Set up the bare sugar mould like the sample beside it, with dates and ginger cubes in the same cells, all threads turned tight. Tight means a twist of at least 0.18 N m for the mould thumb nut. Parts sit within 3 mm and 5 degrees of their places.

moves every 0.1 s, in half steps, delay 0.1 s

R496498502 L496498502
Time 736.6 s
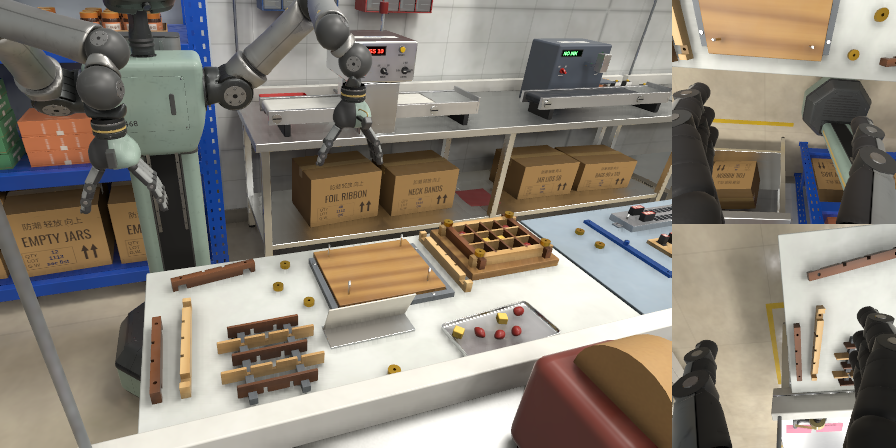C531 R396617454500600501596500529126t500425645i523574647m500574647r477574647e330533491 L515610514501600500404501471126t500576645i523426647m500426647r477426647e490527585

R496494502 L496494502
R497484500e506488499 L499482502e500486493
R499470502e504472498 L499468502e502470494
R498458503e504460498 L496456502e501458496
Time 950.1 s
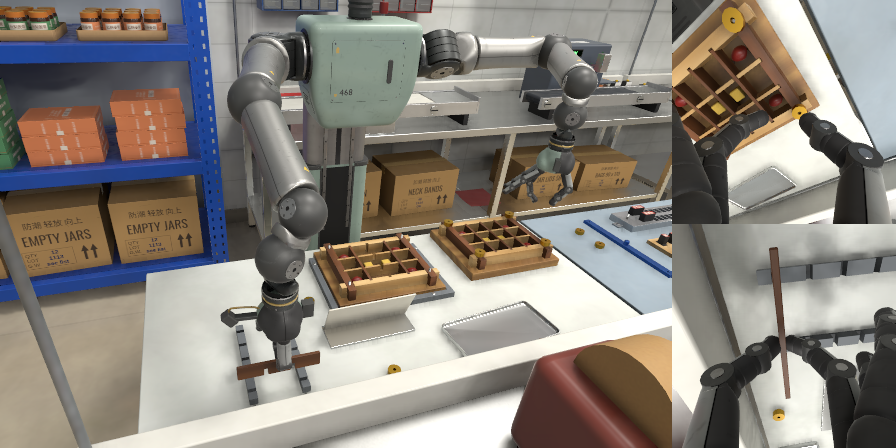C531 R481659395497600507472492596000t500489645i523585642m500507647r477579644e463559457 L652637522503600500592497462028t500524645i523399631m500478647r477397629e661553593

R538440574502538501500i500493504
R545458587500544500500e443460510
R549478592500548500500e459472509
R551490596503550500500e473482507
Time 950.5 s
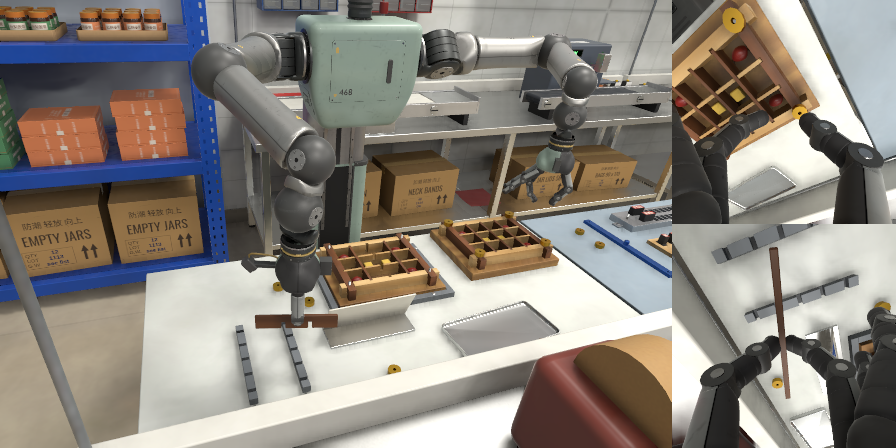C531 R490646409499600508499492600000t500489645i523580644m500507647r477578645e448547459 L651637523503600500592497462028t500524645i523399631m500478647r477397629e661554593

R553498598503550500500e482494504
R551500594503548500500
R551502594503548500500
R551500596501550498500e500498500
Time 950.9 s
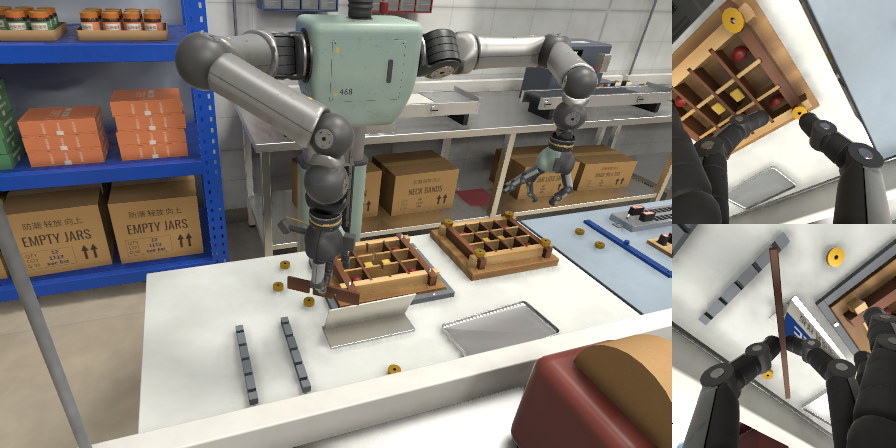C531 R502644430501600508535492593000t500489645i523579645m500507647r477578645e442545461 L652637523503600500592497462028t500524645i523399631m500478647r477397629e661553593

R549500595501550498500e508492499
R551498596503550500500e521504495
R551500594503548500500e527516493
R552502595503550500500e533514492
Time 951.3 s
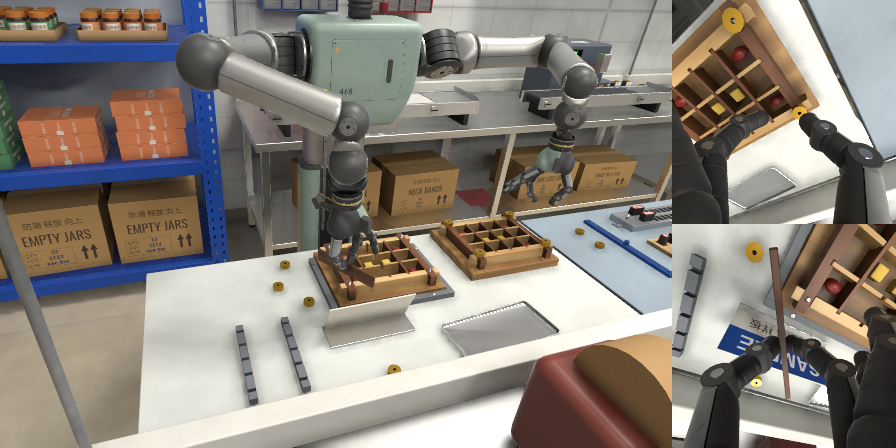C531 R514644450504600507567492574000t500489645i523579645m500507647r477578645e443546460 L651637523503600500592497462028t500524645i523399631m500478647r477397629e661553593

R551502594501550498500e540516492
R549506595501548498500
R549516592503540500500
R545528587502532501500
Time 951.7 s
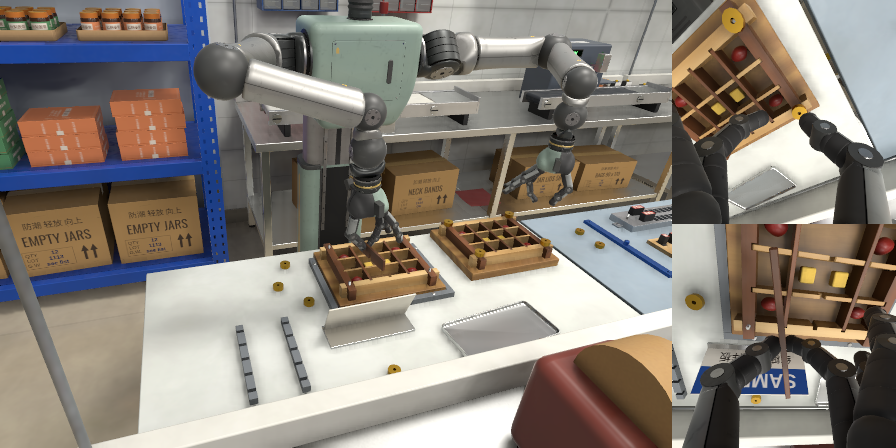C531 R526645471507600505589491545000t500489645i523579645m500507647r477578645e452549458 L652637523503600500592497462028t500524645i523399631m500478647r477397629e661553593

R535542565500520500500
R523550544501508498500
R509546521
R500534510
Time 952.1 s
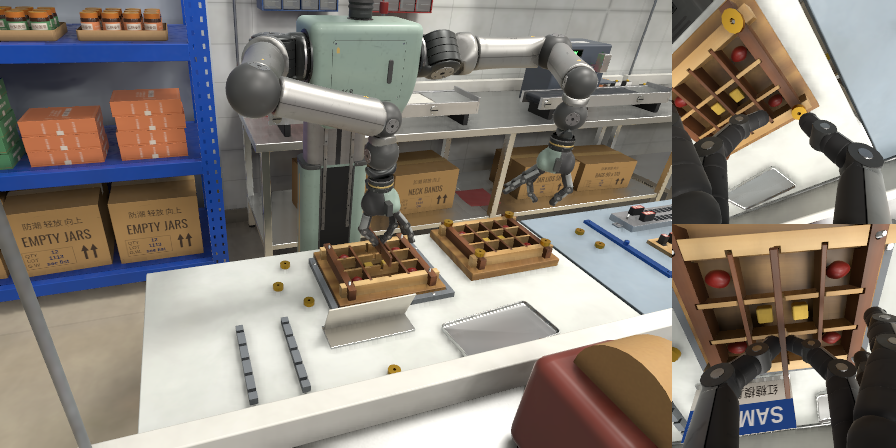C531 R535654485507600505595492530000t500489645i523579645m500507647r477578645e465558457 L652638523503600500592497462028t500524645i523399631m500478647r477397629e661553593

R496518502
R497504500
hold
hold
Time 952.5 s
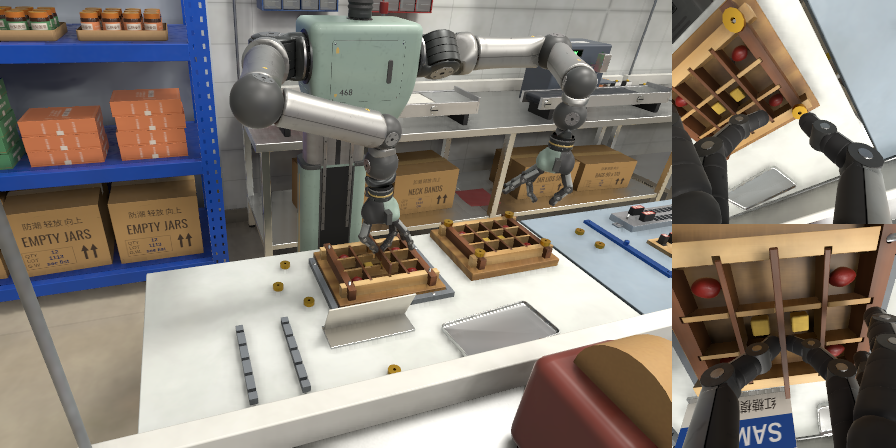C531 R535659486508600505595491530000t500489645i523579645m500507647r477578645e466561457 L651637523503600500592497462028t500524645i523399631m500478647r477397629e661553593

hold
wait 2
R498498499
hold
hold
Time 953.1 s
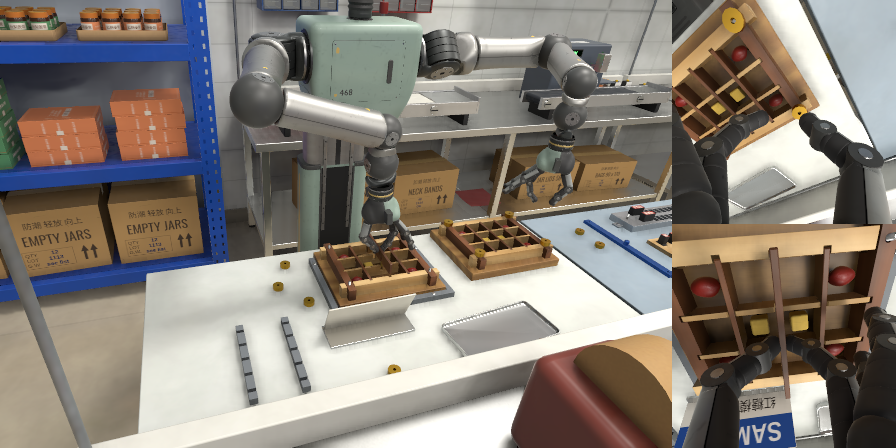C531 R535659486508600505595491530000t500489645i523579645m500507647r477578645e466561457 L652637523503600500592497462028t500524645i523399631m500478647r477397629e661553593

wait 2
R497498500496500499500
R497500500493500500500
R496502502
R496502502498500499500e504494501
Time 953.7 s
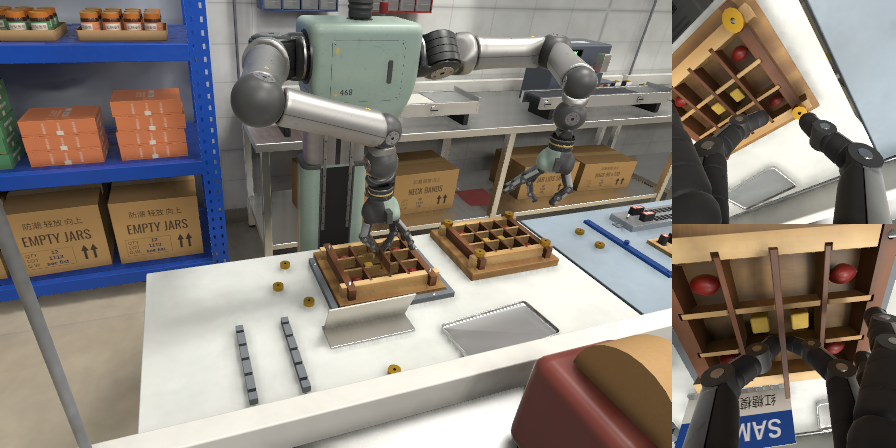C531 R535659486508600503595492530000t500489645i523579645m500507647r477578645e466561457 L652637523503600500592497462028t500524645i523399631m500478647r477397629e661553593

R494502501498500499500e500496500
R497502500
R500502503
R500502503
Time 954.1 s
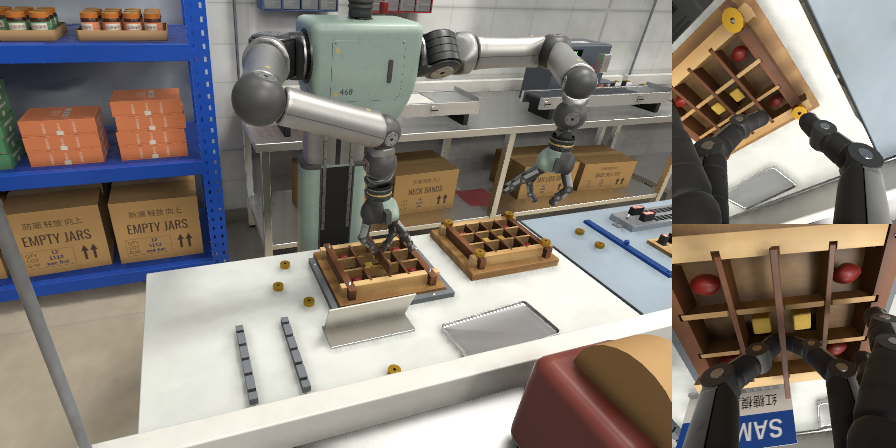C531 R534660486508600501595492530000t500489645i523579645m500507647r477578645e467561457 L652637523503600500592497462028t500524645i523399631m500478647r477397629e661553593

R499504502
R497504500
R496504499
R496504499503500500500
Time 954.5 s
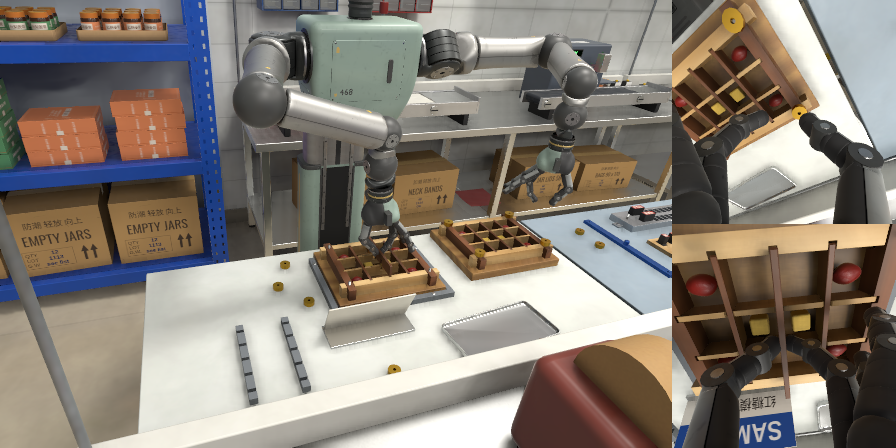C531 R535661486508600502595492530000t500489645i523579645m500507647r477578645e467561457 L652637523503600500592497462028t500524645i523399631m500478647r477397629e661553593

R500506503504500501500
R500506503504500501500
R499508502504500501500
R496508499
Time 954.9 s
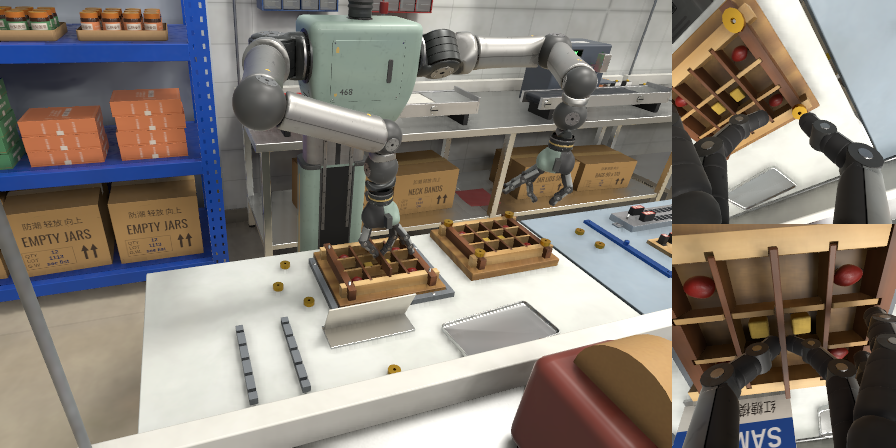C531 R535662486508600504595492530000t500489645i523579645m500507647r477578645e467562457 L652637523503600500592497462028t500524645i523399631m500478647r477397629e661553593

R494510498502500501500
R496508499
R497504500
R499502502
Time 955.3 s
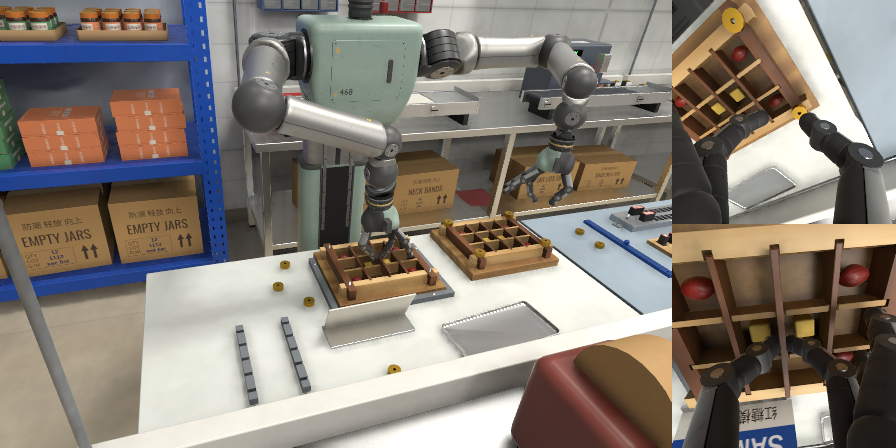C531 R535664485507600506595492530000t500489645i523579645m500507647r477578645e466564457 L652637523503600500592497462028t500524645i523399631m500478647r477397629e661553593

R499502502
R498504503
R498504503
R499504502
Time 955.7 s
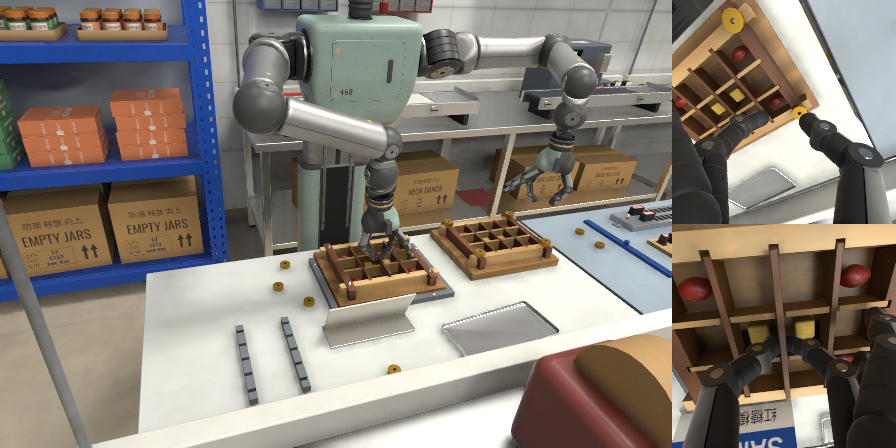C531 R535665486507600506595492530000t500489645i523579645m500507647r477578645e467564458 L652637523503600500592497462028t500524645i523399631m500478647r477397629e661553593

hold
hold
hold
Rt500506498m500490496
Rt500501500m500499500
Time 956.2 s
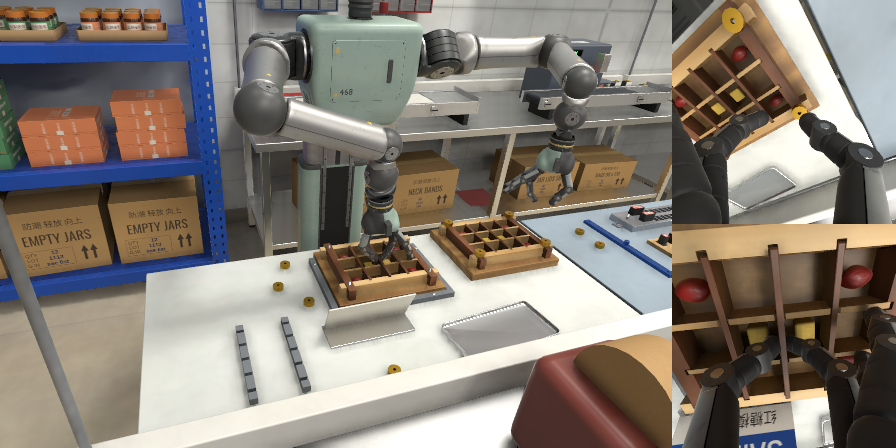C531 R535666486507600506595492530000t500489645i523579645m500507647r477578645e467565458 L652637523503600500592497462028t500524645i523399631m500478647r477397629e661553593

Rt500499500m500501500
hold
Rt500499499m500500499
Rt500499499m500501499
